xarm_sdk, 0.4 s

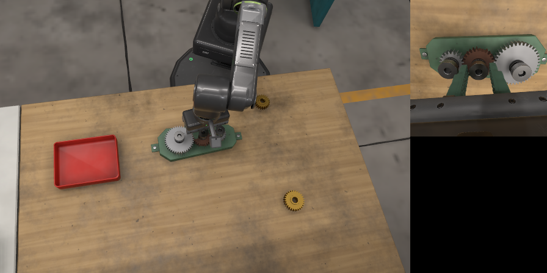R 590 30 70, 0 -1 -100, 57 -82 0, 34. Base. Camera 952 85 929, -38 -5 -92, -29 96 7
arm.set_servo_cartesian([590.1, 30.5, 70.0, 179.8, 0.3, 34.6])
arm.set_gripper_position(263)
base.move(0.0, 0.0, 0.0)

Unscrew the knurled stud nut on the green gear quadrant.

arm.set_servo_cartesian([590.2, 30.5, 70.1, 179.8, 0.2, 34.6])
arm.set_gripper_position(0)
base.move(0.0, -0.2, 0.0)
